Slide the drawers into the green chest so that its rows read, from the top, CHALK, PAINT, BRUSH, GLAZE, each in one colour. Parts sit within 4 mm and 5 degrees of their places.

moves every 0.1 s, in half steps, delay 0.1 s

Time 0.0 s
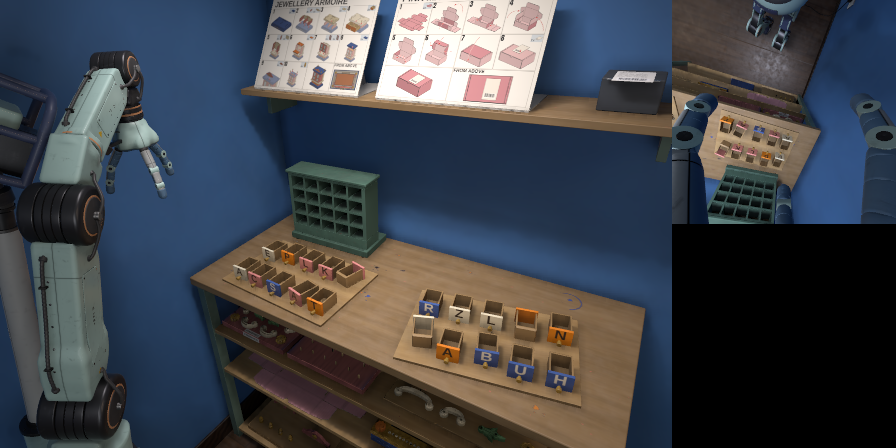C527 R385590494500600500435500576142t500418647i571541647m429541647e380573421

hold
B501499500
B502497501
B504494502
B506491503
B508488504
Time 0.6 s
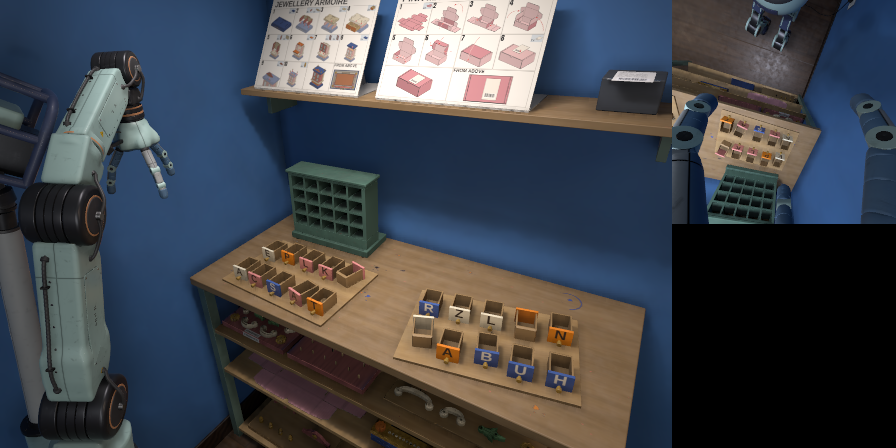C527 R386590494500600500434500575142t500418647i571541647m429541647e383573420

B510484505
B512481505
B514479506
B515477507
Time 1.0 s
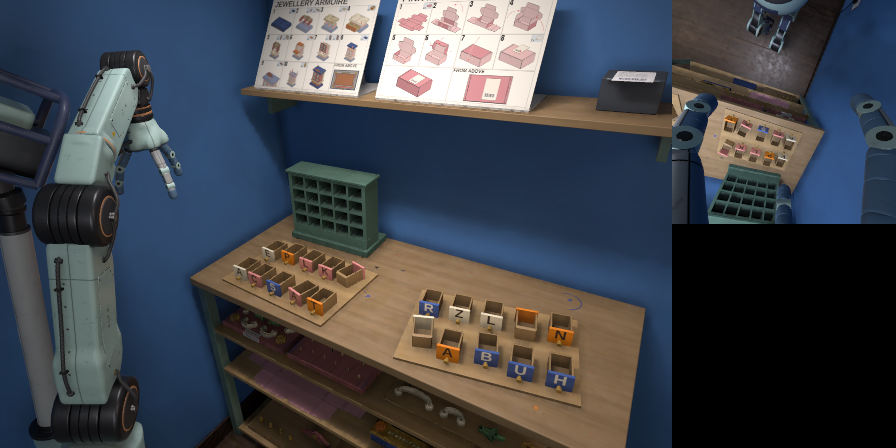C527 R394590491500600500433500574142t500418647i571541647m429541647e392573418

B517474508
B518472509
B520470509
B521468509
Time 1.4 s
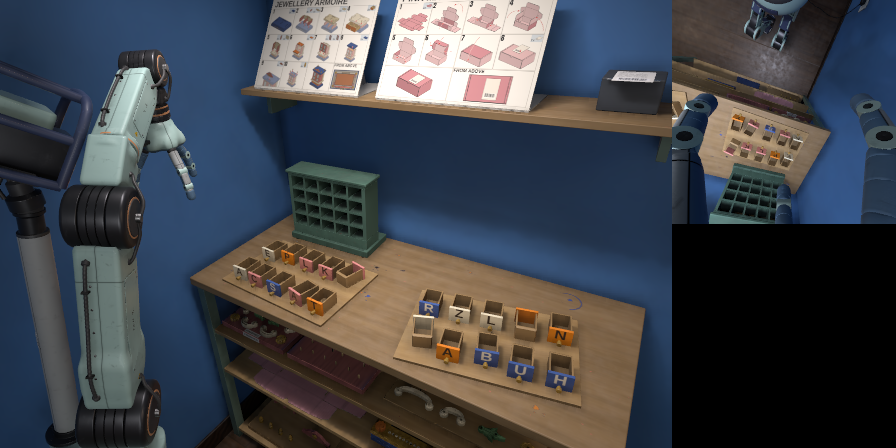C527 R405590488500600500431500573142t500418647i571541647m429541647e405573415

B522466510
B523465511
B524464511
B525462512
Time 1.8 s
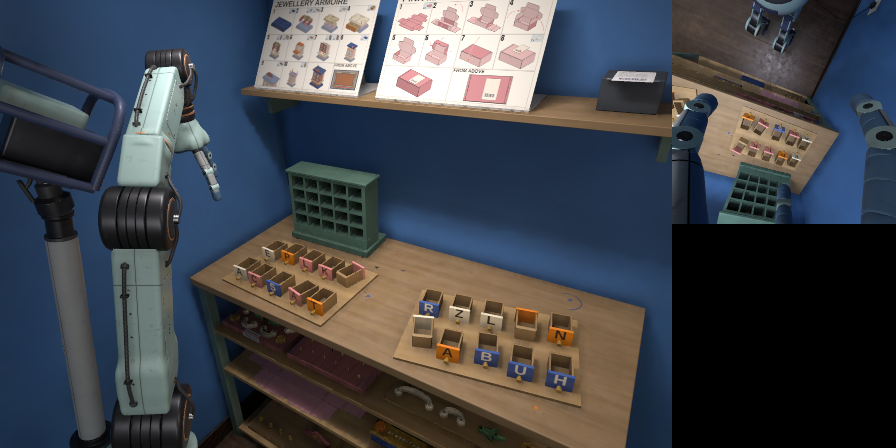C527 R419590484500600500429500571142t500418647i571541647m429541647e422573411

B526461512
B526461512
B526461512
B526461512
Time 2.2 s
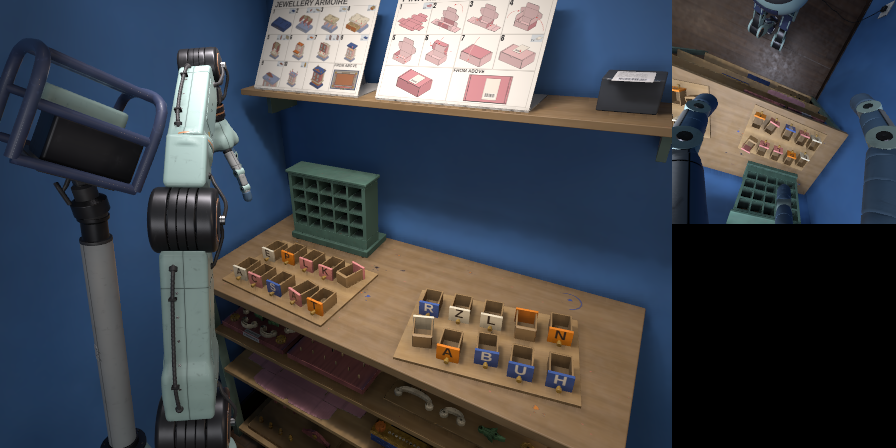C527 R436590480500600500427500568142t500418647i571541647m429541647e442573407

B526461512
B526461512
B525462512
B525463511
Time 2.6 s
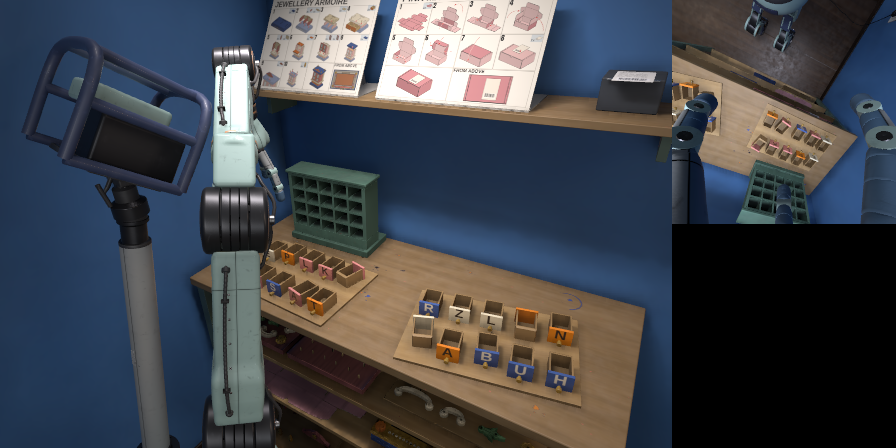C527 R453590477500600500424500565142t500418647i571541647m429541647e462573404

B524464511
B523465511
B522467510
B521468509
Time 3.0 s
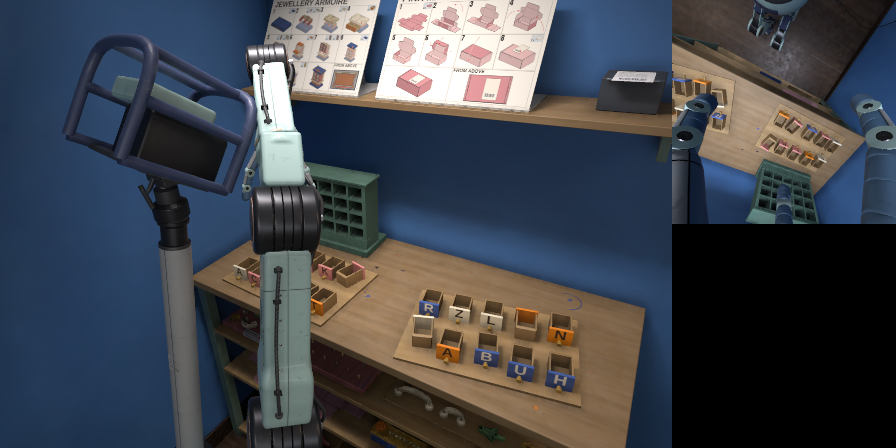C527 R469590475500600500422500563142t500418647i571541647m429541647e479573402

B519470509
B518472509
B517475508
B515478507
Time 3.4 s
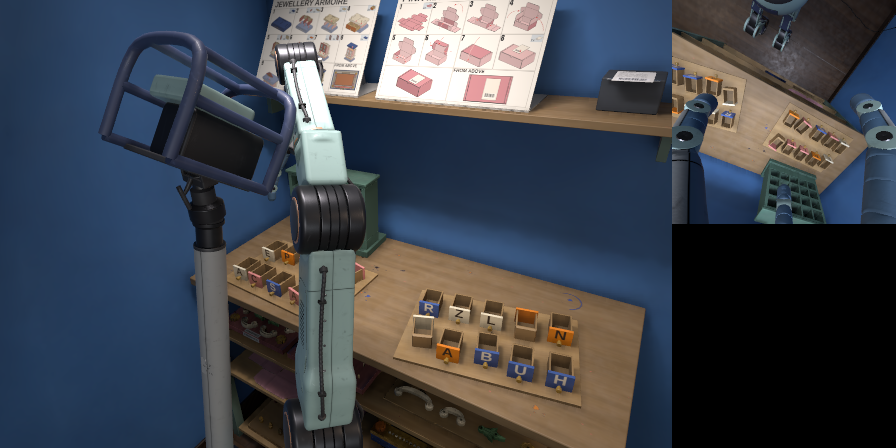C527 R482590473500600500420500561142t500418647i571541647m429541647e494573401

B513480506
B511482505
B509485504
B508488504
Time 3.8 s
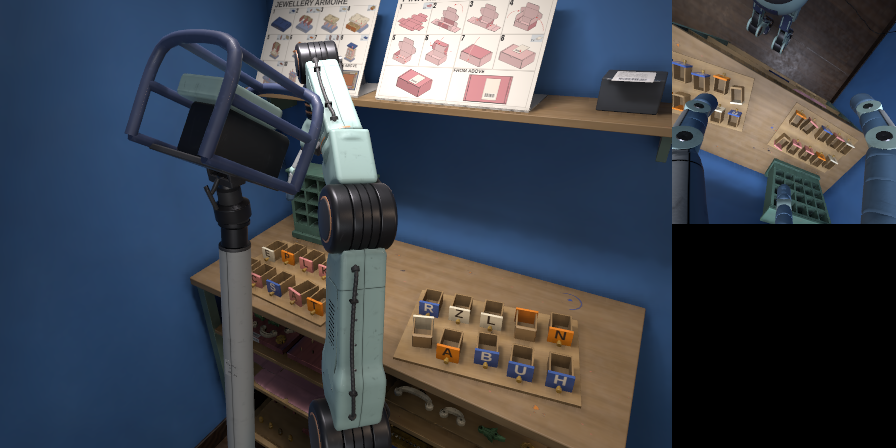C527 R490590472500600500419500559142t500418647i571541647m429541647e503573400

B506492503
B504495502
hold
hold
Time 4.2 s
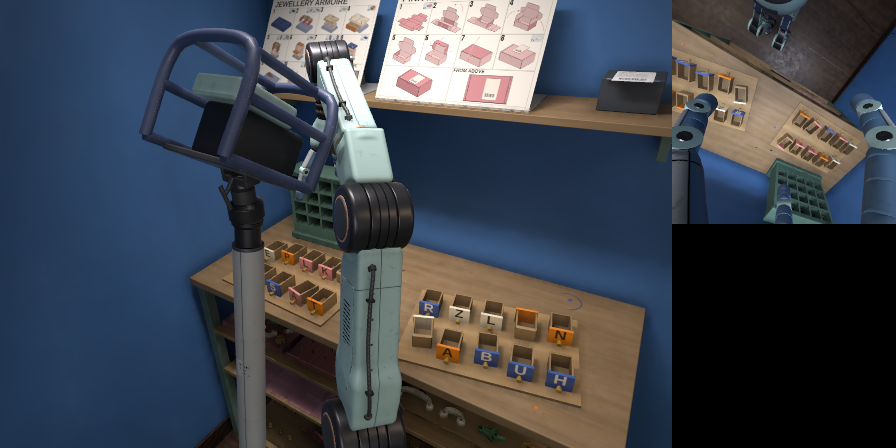C527 R494590472500600500419500559142t500418647i571541647m429541647e506573400

hold
hold
hold
hold
R500502500
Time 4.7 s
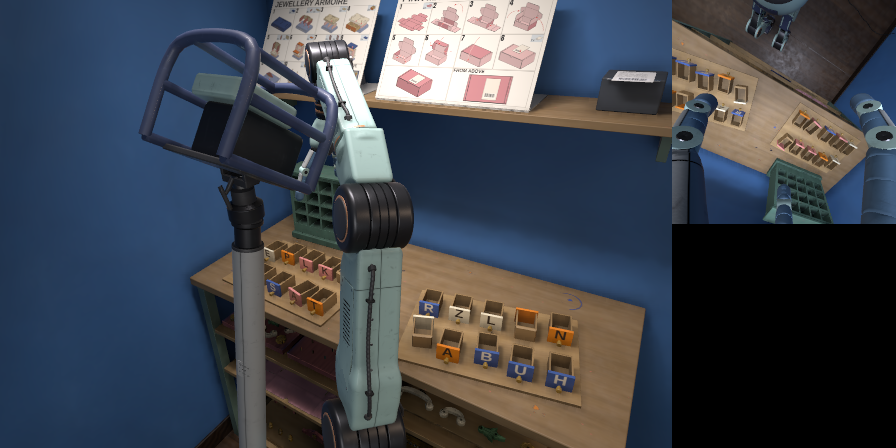C527 R493590472500600500419500559142t500418647i571541647m429541647e506573400

Re501492494
Re503482490
Re504474485
Re503470483
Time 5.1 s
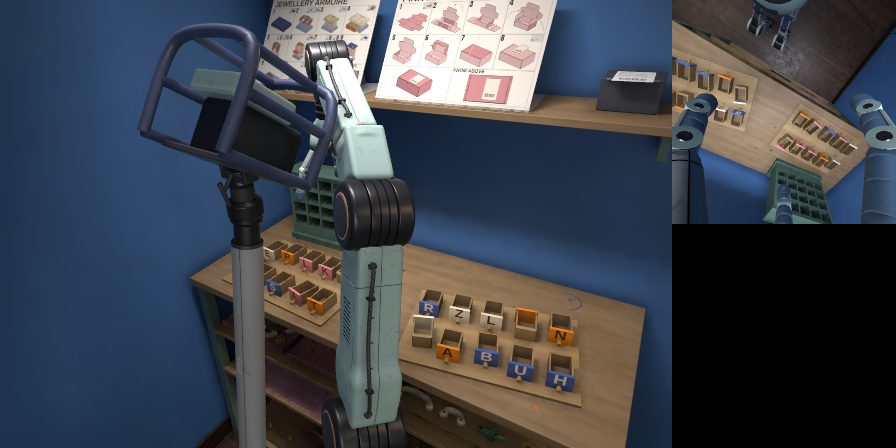C527 R493591472500600500419500559142t500418647i571541647m429541647e506570398

Re504466482
Re503462480
Re503458480
Re503454480
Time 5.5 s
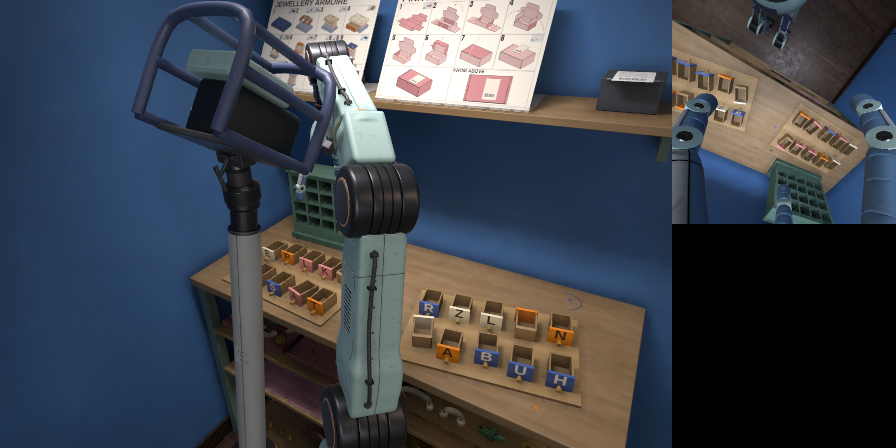C527 R493591472500600500419500559142t500418647i571541647m429541647e507562394

Re503452480
Re501452482
Re501452484
Re501454487
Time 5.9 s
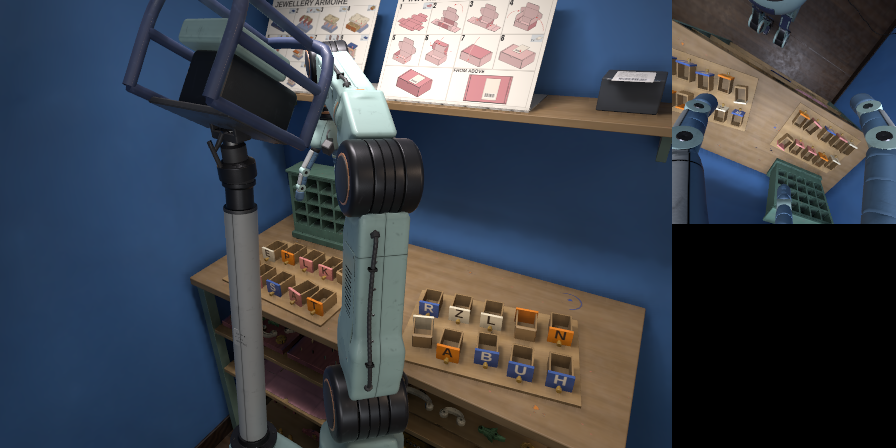C527 R493591472500600500419500558142t500418647i571541647m429541647e507552391

Re499460488
Re499466491
R500498500e498472494
Re499478496
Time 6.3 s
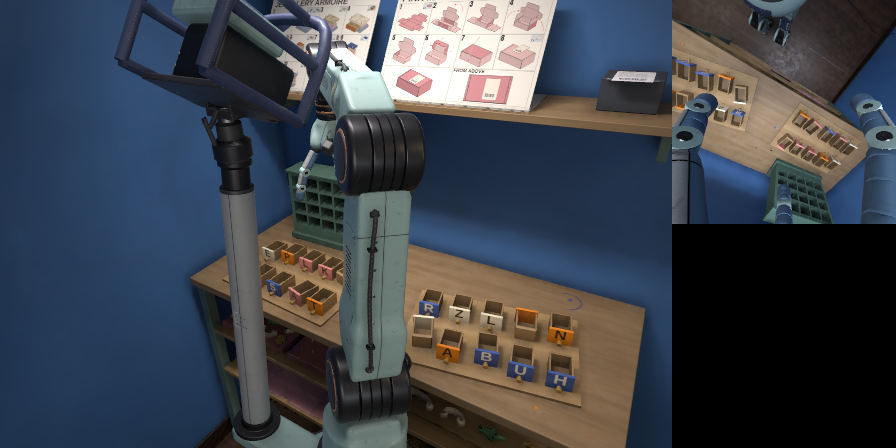C527 R493591472500600500419500559142t500418647i571541647m429541647e507544389

R500498500
hold
hold
hold
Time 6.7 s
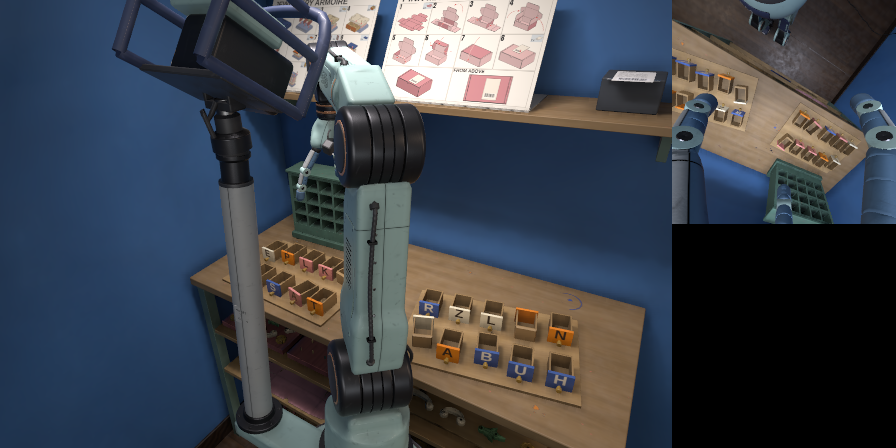C527 R493591472500600500419500559142t500418647i571541647m429541647e507543388

hold
hold
R497516507501506502500t500511500i491495500m509495500
R492536516502516503500t500512500i490494500m510494500
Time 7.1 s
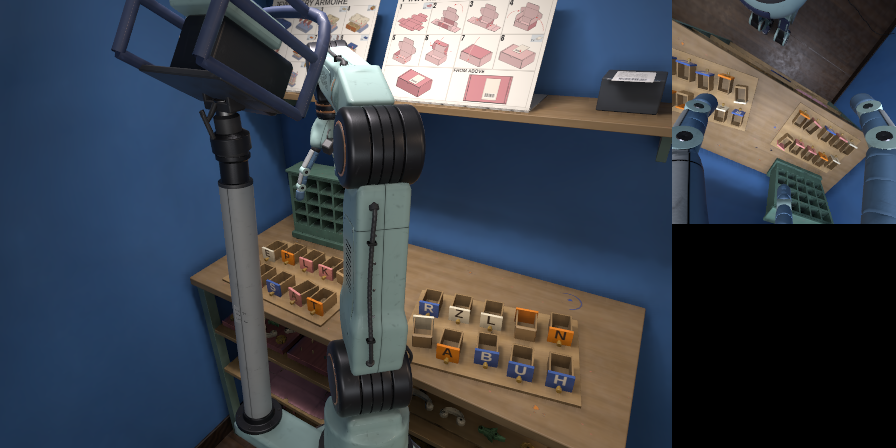C527 R493592473500600500420500560142t500420647i569540647m431540647e507543389

R485564531504530505500t500511500i490495500m510495500
R482588543507542507500t500507499i491495499m509495499
R478602548510550507500t500506500i491495500m509495500
R476606549510552507500t500505500i491494500m509494500
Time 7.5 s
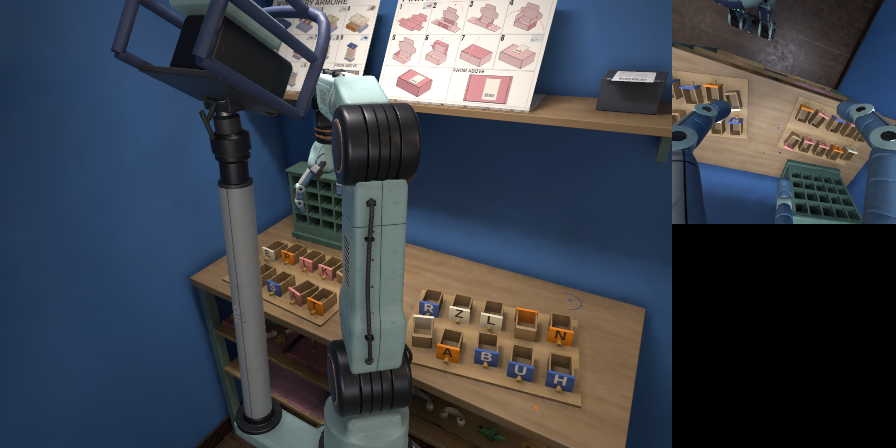C527 R489609481496600505440494580114t500434647i556532647m444532647e506543393

R476610549512552506500t500506500i490494500m510494500
R478610551514552505500t500507500i490494500m510494500
R475608550514554505500t500508500i490494500m510494500
R475608550514552505500t500508500i490495500m510495500
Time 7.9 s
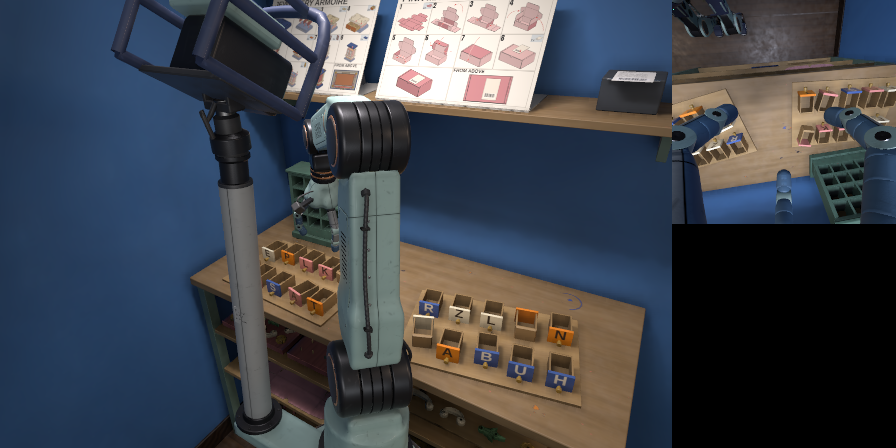C527 R484633492497599515477485596091t500441647i544526647m456526647e504544403

R475608550514552502500t500508500i496498500m504498500
R475610550513552501500t500508500i496498500m504498500
R472612550514552499500t500508500
R472612550514552499500t500502500i494496499m506496499
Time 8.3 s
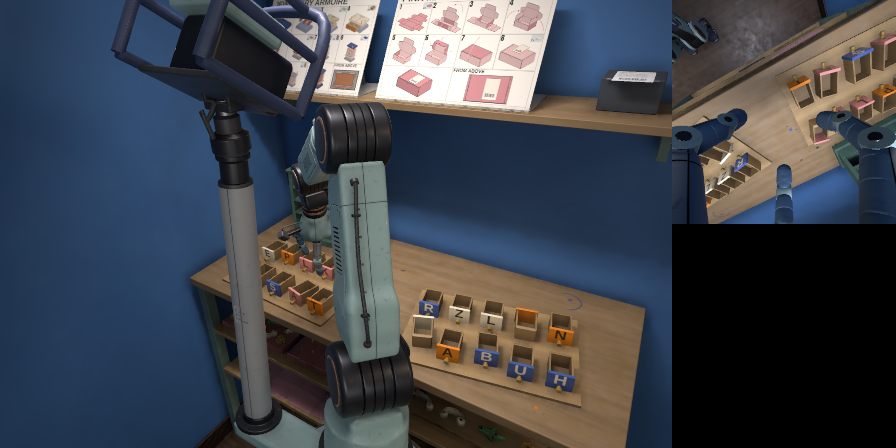C527 R479657504504597523515476596076t500451647i539523647m461523647e498549420

R472610550513552498500t500512498i481489495m519489495
R474612549512552496500t500505499i495497499m505497499
R476606545512548496500t500503500i505503501m495503501
R479592535511540495500
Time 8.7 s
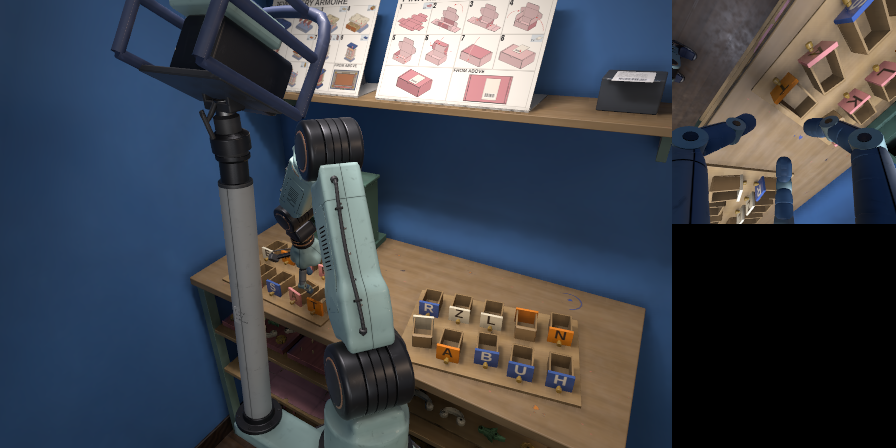C527 R474681514517595527548468582059t500458646i530518645m469518645e488561440

R488566521508526497500i507504501m493504501
R494544509504512499500
R498520504502504499500
hold
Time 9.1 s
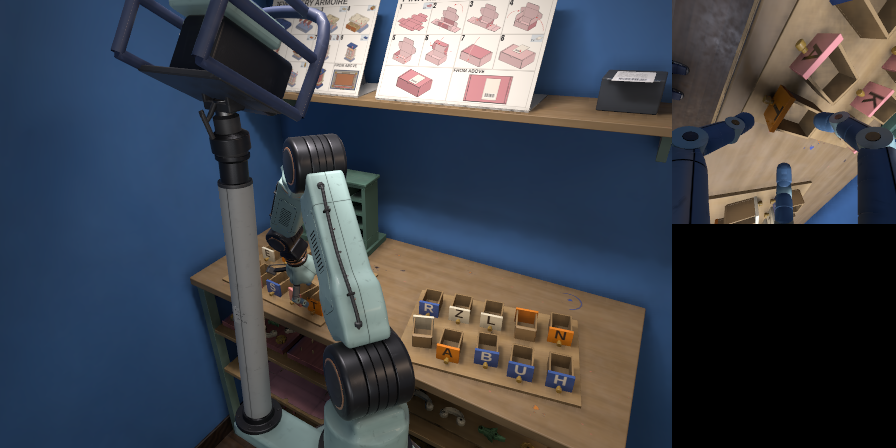C527 R473691517522593528557464574070t500457647i537522647m463522647e484569447

hold
hold
R498502504497500502500
R495506506495502506500
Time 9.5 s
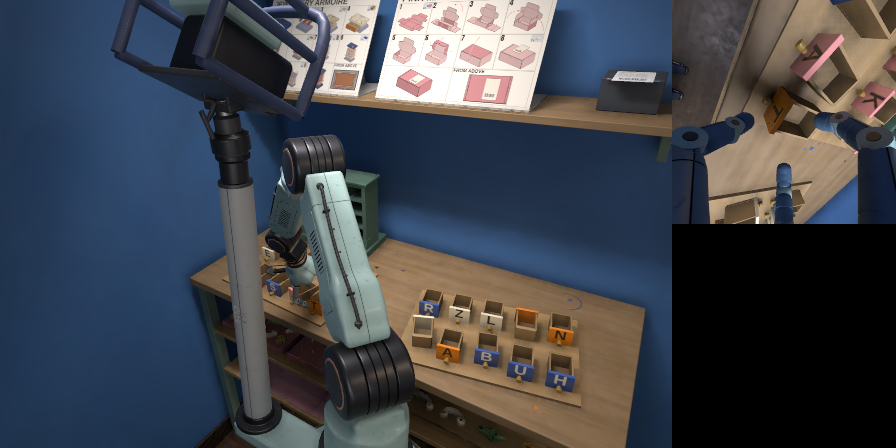C527 R472691517522594527558465574070t500457647i537522646m463522646e484569448

R494518505495502506500
R495530504
R497542502
R497546500
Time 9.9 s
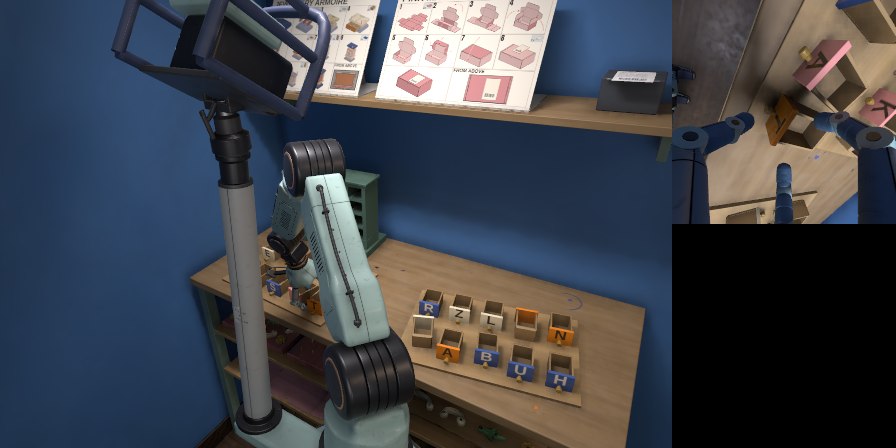C527 R471698518519595525559469574070t500457647i537522646m463522646e483573451

R500536500
R500524500
hold
R500504500
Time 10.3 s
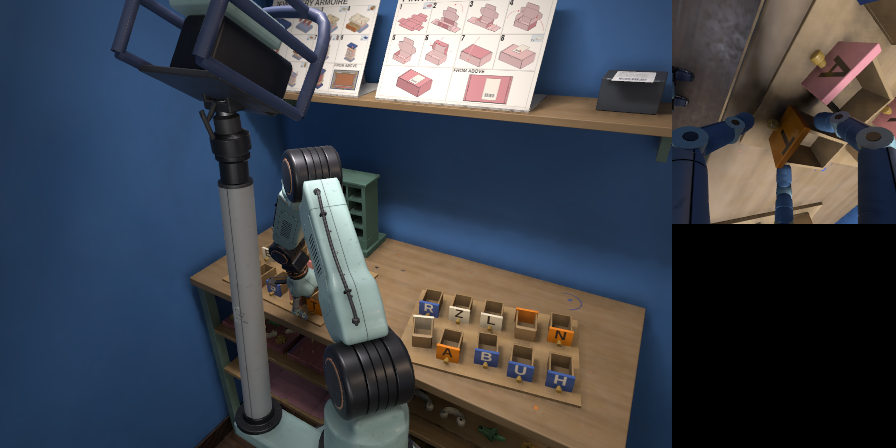C527 R471703518519595525559469574070t500457647i537522646m463522646e482576454

R500500500
Rt500512500i490494500m510494500
hold
Rt500512500i490494500m510494500
Rt500512500i500501500m500501500
